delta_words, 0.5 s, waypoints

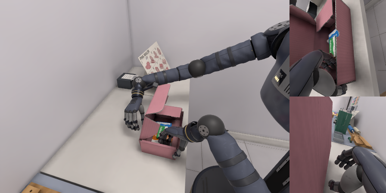R -43 490 475, 20 87 -46, -48 -32 -82, 42, tips 15 18 124, 22 75 125, 4 75 125, -12 75 122, -28 78 109. L 86 501 348, -37 91 -20, 32 -8 -94, 48, tips 16 -17 124, 21 -78 125, 4 -82 125, -12 -82 121, -28 -80 109. Base. Camera 543, -2 56 83, 100 4 0

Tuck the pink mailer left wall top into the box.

R right 0 close 1t500500500i500500500m501500500r500500500l500499500 L right 4 down 1 near 8 ccw 1 open 2t500500500i500498500m500498500r500498500l500499500 B500500500
